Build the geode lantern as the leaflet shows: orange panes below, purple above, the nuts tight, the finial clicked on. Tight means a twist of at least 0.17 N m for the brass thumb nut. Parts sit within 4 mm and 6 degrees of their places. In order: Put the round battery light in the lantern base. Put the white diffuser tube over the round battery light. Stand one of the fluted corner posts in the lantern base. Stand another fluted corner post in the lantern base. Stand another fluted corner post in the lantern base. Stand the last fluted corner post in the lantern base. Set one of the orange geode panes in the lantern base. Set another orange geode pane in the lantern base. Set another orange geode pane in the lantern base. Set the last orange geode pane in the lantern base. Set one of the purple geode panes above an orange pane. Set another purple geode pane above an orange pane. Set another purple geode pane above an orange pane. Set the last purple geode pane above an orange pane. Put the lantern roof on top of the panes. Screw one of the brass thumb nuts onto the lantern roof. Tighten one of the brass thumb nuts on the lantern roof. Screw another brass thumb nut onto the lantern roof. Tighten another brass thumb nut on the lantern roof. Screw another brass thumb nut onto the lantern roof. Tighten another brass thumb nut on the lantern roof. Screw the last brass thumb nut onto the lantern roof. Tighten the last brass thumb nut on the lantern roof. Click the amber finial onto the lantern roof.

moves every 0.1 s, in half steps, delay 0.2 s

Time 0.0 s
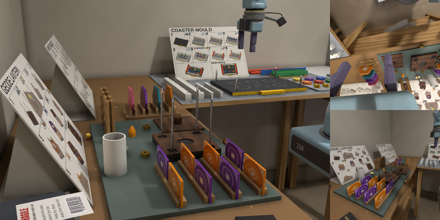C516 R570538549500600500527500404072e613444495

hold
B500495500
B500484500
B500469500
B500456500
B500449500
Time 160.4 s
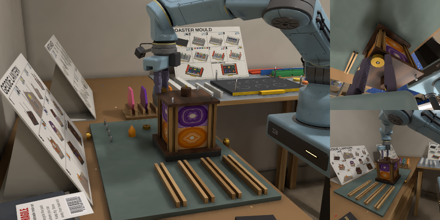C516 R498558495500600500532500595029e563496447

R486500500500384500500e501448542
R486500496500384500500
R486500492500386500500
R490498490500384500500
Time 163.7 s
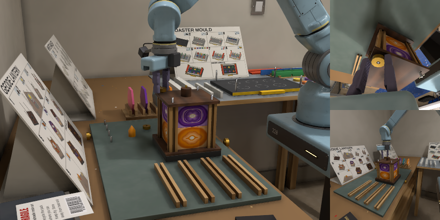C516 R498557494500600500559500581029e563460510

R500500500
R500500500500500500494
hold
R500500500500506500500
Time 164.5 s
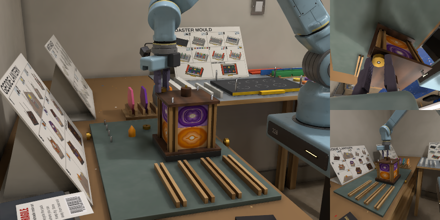C516 R498557494499600500571500570022e564459508

R502500490500608500500
R500500488500612500500
R498500488500612500500
R496500490500612500500
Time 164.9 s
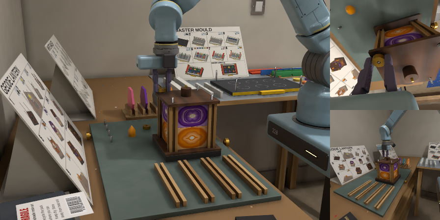C516 R499557492499600500600501501022e565459501

R492500490500612500500e501510456
R492500492500610500500
R490500494500612500500
R488500496500614500500
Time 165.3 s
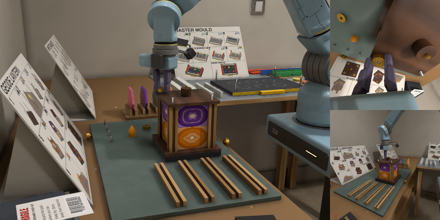C516 R498557489499600500566500425022e566461493

R488500498500612498500
R488500500500612498500
R488500504500612500500e497522454
R490500506500612500500
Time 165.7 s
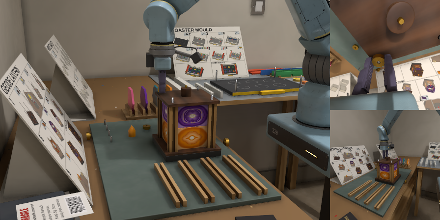C516 R496557489500600500487500401022e565464484

R492500508502612500500
R492500508502614500500
R494500510500614500500
R496500510500612500500
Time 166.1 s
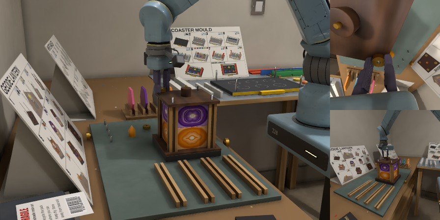C516 R494557490500600500416500446022e565470474

R500500512500610500500e497534450
R502500512500612500500
R504500510500612500500
R506500508502612500500
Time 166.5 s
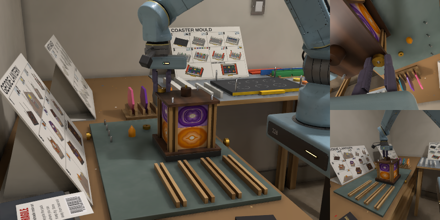C516 R494558492500600500404500528022e564477464

R508500508502614500500
R510500506500614500500
R510500504500610500500
R510500502502608500500
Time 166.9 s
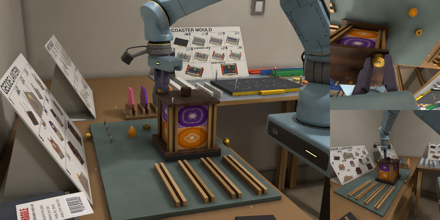C516 R495558494500600500459500591022e563487454

R510500500502592500500
R506500498502568500500
R504500500500538500500
hold
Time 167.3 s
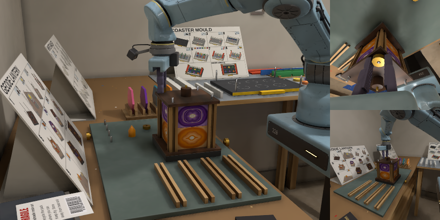C516 R497558494500600499531500595022e563496447

hold
hold
hold
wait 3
R502500502500500500515
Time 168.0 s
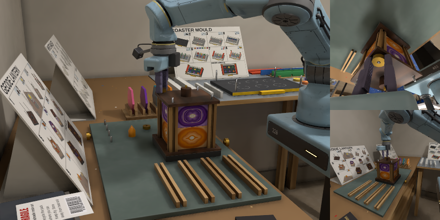C516 R498558494500600499541500591022e563497446

R502500502500500500507
hold
hold
R498500502500488500500e500502500
R496500506500460500500
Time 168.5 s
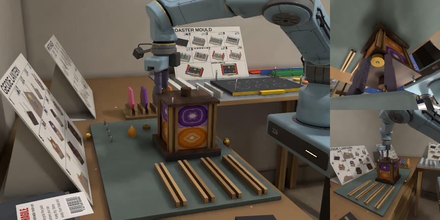C516 R498558494500600500541500591029e563497446

R494500506500434500500
R492500504500416500500
R488500500500406500500
R486498496500402500500
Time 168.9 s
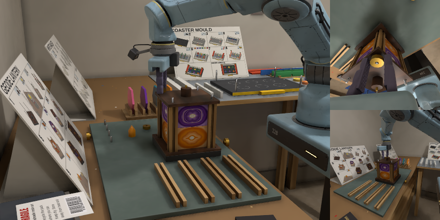C516 R497558495500600500506500600029e563491451

R488498496500400500500
R490500492500402500500
R492500492500412500500
R498498492500432500500
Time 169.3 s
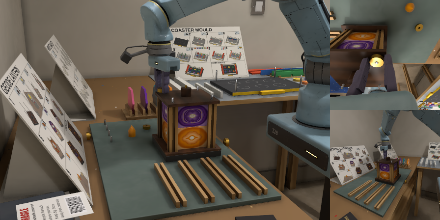C516 R494558494500600500436500577029e563481460

R502498492500454500500
R502500496500480500500
hold
hold
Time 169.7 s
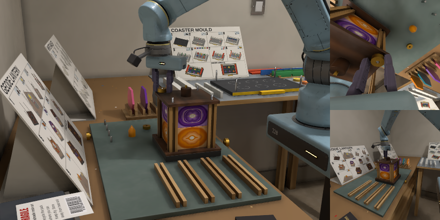C516 R494557493500600500409500540029e564477464

hold
R500500500500500500470
hold
hold
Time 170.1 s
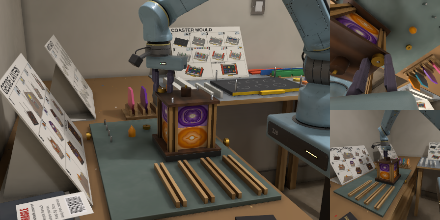C516 R494558493500600500409500540026e564477464

hold
hold
hold
R500500500500508500500
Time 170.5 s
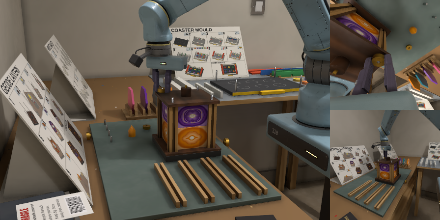C516 R494558493500600500408500540022e564477464

R500500502500522500500
R500500502500532500500
R502500502500536500500
R502500502500536500500e498518480
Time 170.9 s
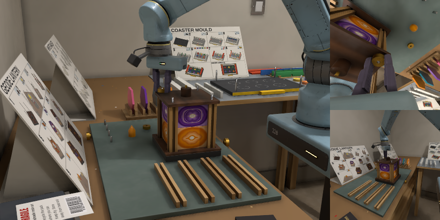C516 R494558493500600500415500553022e564478463

R502500502500536500500
R502500504500536500500
R502500504500536500500
R502500502500536500500
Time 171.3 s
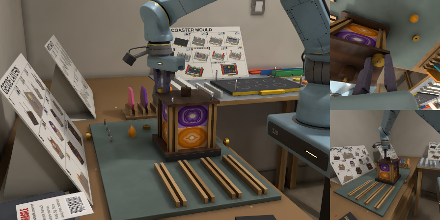C516 R495558494500600500432500573022e564481459

R502500502500538500500
R502500502500534500500
R500500502500522500500
R500500502500516500500
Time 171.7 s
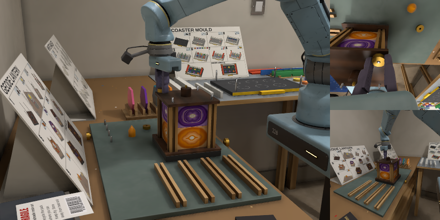C516 R495558494500600500453500588022e564485456

R500500502500514500500
R500500502500514500500
R500500500500498500500
R500500500500492500500
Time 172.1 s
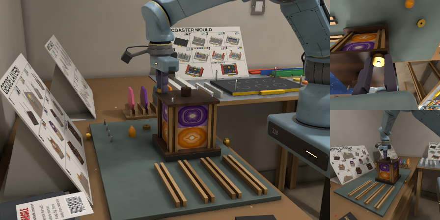C516 R496558494500600500462500593022e564486455

hold
hold
hold
R500500500500498500516
hold
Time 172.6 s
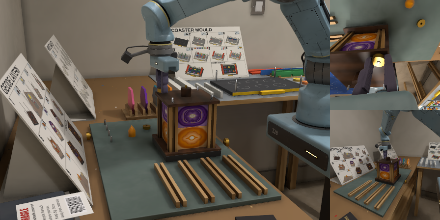C516 R496558494500600500460500592022e564485455

hold
hold
hold
hold
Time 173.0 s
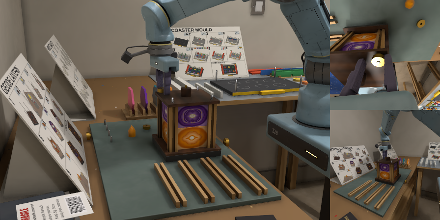C516 R496558494500600500459500591038e564485455

R500476502
R498450504500498500500
R494436504500492500500
R486442502500482500500
R474472504500462500500
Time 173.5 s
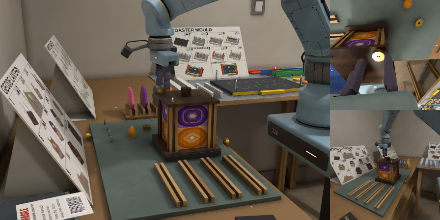C516 R495551495500600500458500591038e566481458

R464504507500442500500
R454524507500428500500
R450528507500420500500
R448530507500418500500
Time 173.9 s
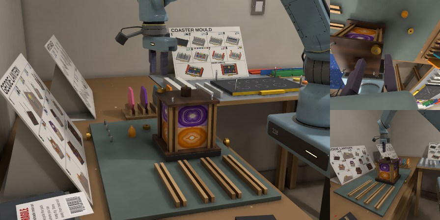C516 R489547496500600500429500571038e561478466

R446532509500418500500
R448532509500418500500
R448532507500418500500e455524537
R448532507500416500500e455530537
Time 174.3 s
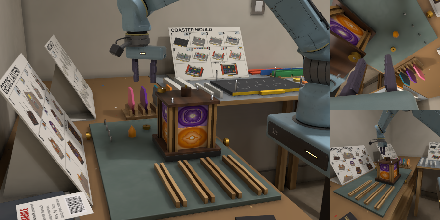C516 R477553497500600500401500516038e551481476

R448532507498418500500e457530539
R450530509498418500500
R448530509500418500500
R448532507500418502500
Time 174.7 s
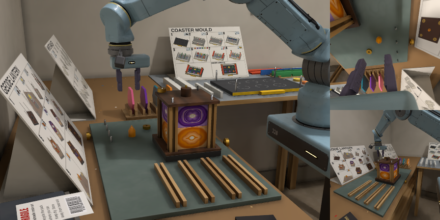C516 R466560499500600500411500454038e541488485

R448532509500418502500
R448532509500418500500
R448532507500418500500
R450534507500418500500
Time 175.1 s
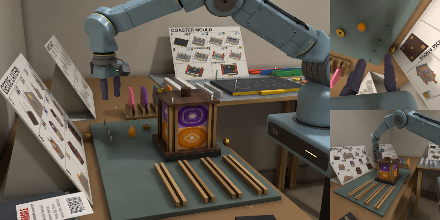C516 R454567501500600500456500410038e531498494

R452538507500422500500
R462558505500440500500
R474576504500460502500
R488574502498480502500
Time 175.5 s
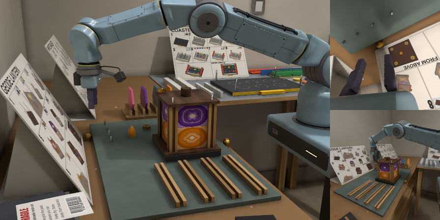C516 R443575502500600501513501401038e523515502

R496560502
R500534500
hold
hold
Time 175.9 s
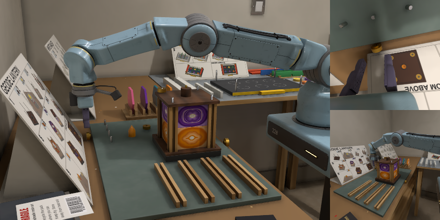C516 R441589503500600500527500404038e521522503

hold
R500516504
R502532508
R500538508
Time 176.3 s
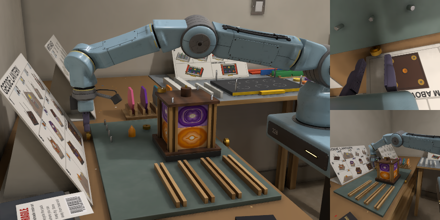C516 R441590503499600500526500404038e521523503

R500530506502502500500
R500516504
R500504500500500500500
hold
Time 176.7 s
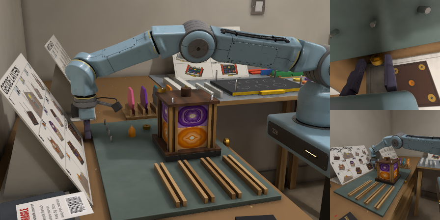C516 R441597504499600501526501403038e520526504

hold
R500500500500500500462
hold
hold
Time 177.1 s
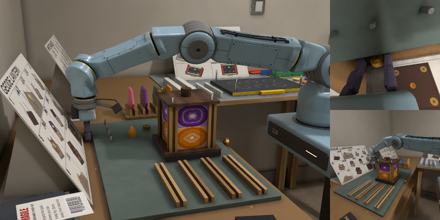C516 R441597504499600500526501403035e520526504

hold
hold
hold
hold
